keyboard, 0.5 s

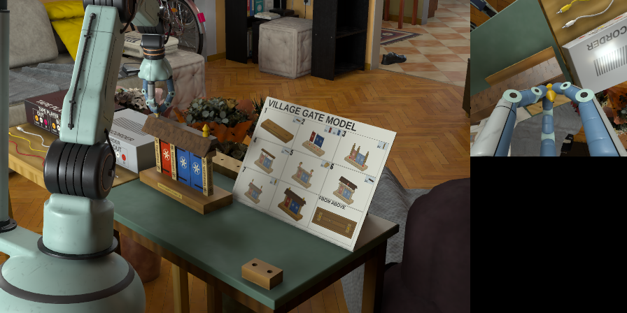R -227 581 1780, -1 100 6, 21 -5 98, 9, tips 0 -11 145, 14 7 147, -11 4 146. Base. Camera 812, 0 38 92, 100 1 0

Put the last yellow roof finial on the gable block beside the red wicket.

> f11 x9 index -1 -1 -2 middle 1 1 -1
